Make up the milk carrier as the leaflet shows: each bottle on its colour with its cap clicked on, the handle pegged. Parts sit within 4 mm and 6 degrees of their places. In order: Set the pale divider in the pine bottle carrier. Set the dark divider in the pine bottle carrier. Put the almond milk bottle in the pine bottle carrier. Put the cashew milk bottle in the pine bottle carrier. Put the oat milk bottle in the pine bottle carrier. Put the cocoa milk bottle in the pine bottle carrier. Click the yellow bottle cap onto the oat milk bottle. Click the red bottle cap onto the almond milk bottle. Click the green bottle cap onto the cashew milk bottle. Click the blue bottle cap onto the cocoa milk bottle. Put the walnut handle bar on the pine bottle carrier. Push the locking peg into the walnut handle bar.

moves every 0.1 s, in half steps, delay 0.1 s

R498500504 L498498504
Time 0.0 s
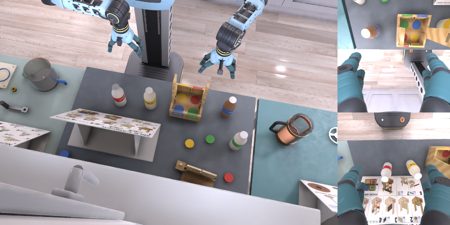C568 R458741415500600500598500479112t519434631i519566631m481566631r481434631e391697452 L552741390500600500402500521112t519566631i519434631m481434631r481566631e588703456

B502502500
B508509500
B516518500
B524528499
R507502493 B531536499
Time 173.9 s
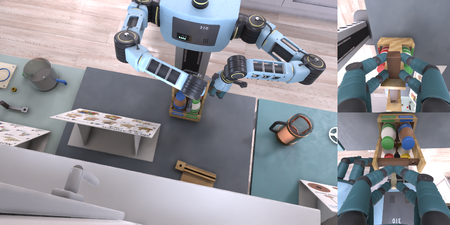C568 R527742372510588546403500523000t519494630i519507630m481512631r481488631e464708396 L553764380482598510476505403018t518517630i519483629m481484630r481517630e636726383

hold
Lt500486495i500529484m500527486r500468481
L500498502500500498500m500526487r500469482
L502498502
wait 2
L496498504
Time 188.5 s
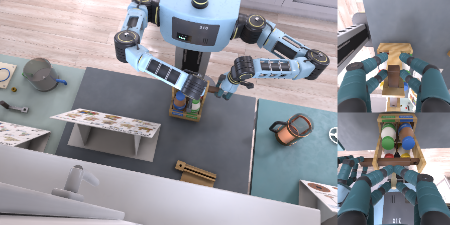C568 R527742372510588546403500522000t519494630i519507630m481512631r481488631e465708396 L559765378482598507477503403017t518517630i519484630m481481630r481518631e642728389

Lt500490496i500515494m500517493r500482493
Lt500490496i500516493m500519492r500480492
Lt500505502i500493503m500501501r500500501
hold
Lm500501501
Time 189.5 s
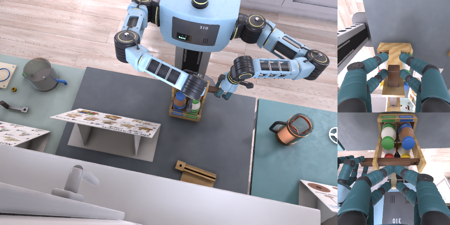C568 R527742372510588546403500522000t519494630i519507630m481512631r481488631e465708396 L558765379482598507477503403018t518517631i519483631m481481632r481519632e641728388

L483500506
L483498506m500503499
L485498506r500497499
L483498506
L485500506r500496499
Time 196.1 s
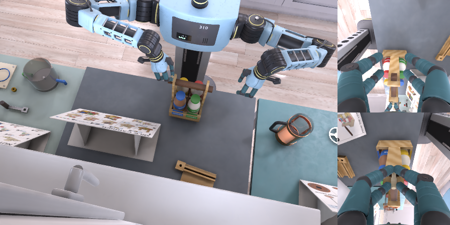C568 R501758392531594491523502597000t519494630i519507630m481512631r481488631e416706433 L579747374482598507477503403038t518527631i519473631m481473631r481527631e650726401

R500514502
R500514502
R500512502
R500508502
hold
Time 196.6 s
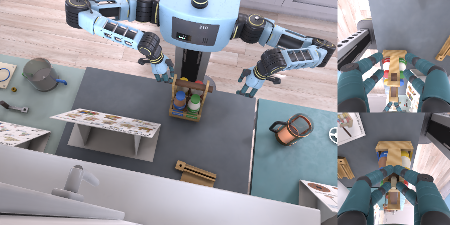C568 R501760392531594491523502597000t519494630i519507630m481512631r481488631e416707433 L579747374482598507477503403038t518527631i519473631m481473631r481527631e650726401

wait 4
R502502502
hold
hold
hold
Rt500499500i500500499m500497499r500503499
Rt500493500i500506500m500503499r500498499
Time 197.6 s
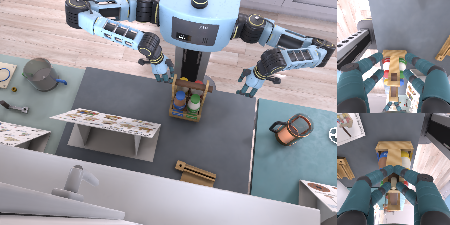C568 R501761392532594490523502597000t519493630i519507630m481512631r481488631e416707433 L579747374482598507477503403038t518527631i519473631m481473631r481527631e650726401

Rt500488501i500512501m500507500r500493500
Rt500488501i500512501m500508500r500492500
Rm500508501r500492501
Rt500497500m500506500r500494500
Rm500505500
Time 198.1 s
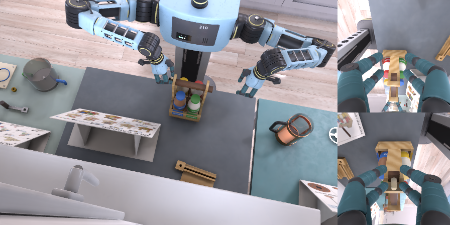C568 R501761392531594491523502597023t519480631i519520631m481520631r481480631e416707433 L579747374482598507477503403038t518527631i519473631m481473631r481527631e650726401

Rr500497500
Rm500502501
R500498502
Rr500499501
Rm500499500
Rr500500501
Rt500496500i500504500m500502500r500497500
R491490505t500492500i500508500m500508500r500491500
R479480508m500509500r500490500
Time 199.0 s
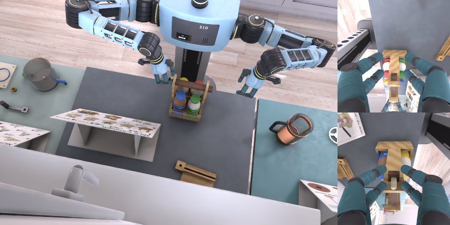C568 R501761392531594490523502597028t519478631i519522631m481523631r481477631e416707433 L579747374482598507477503403038t518527631i519473631m481473631r481527631e650726401

R458460511m500506500r500495500
R440442517m500501500r500500499
R425428520m500498500r500502500
R423426522
R430432518r500501500
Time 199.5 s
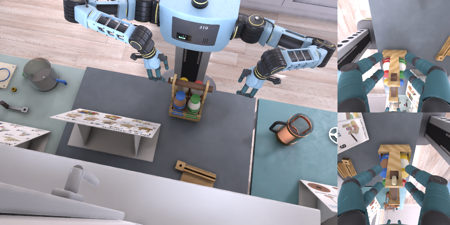C568 R491750395532594490523503597040t519472631i519528631m481529631r481471631e411710445 L579747374482598507477503403038t518527631i519473631m481473631r481527631e650726401

R440442515
R454456511
R469468509
R481480506
hold
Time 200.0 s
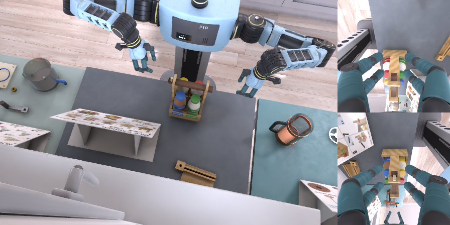C568 R481741397532594490523502597040t519472631i519528631m481528631r481472631e409712451 L579747374482598507477503403038t518527631i519473631m481473631r481527631e650726401

hold
hold
hold
hold
hold
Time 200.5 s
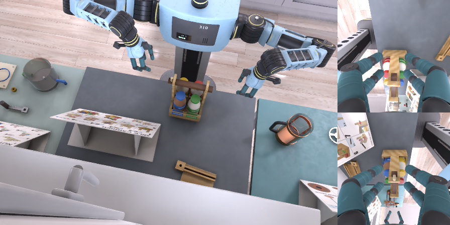C568 R479739397531594491523502597040t519472631i519528631m481528631r481472631e409712452 L579747374482598507477503403038t518527631i519473631m481473631r481527631e650726401

hold
hold
hold
hold
hold
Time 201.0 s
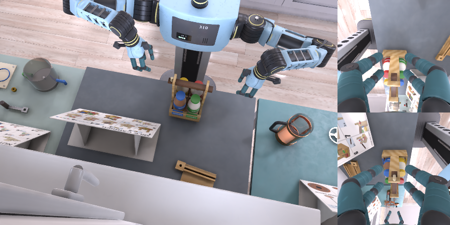C568 R479739397531594491523502597040t519472631i519528631m481528631r481472631e409712452 L579747374482598507477503403038t518527631i519473631m481473631r481527631e650726401

done
